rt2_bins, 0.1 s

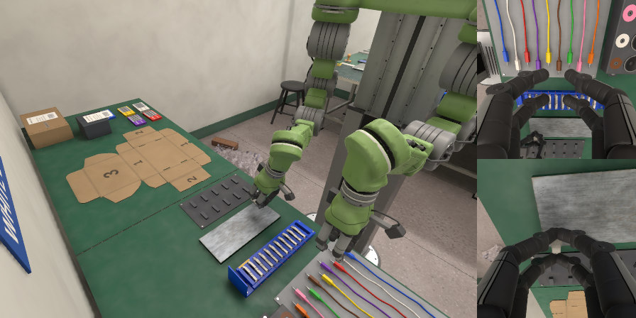R 435 -115 40, 0 -27 -96, 100 -3 0, 0, tips 19 -4 146, 18 7 147, -18 5 146, -18 -6 146. L 507 172 164, 0 0 -100, 100 0 0, 18, tips 19 17 146, 18 -17 147, -18 -17 147, -18 17 146. Base. Camera 897 277 636, -55 -60 -59, -75 66 2

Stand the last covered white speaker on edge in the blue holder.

0 128 122 129 128 128 128 220 128 121 129 128 136 129 128 136 129 128 121 129 128 128 128 128 128 128 218 128 128 128 128 128 128 128 128 128 128 128 128 128 128 128
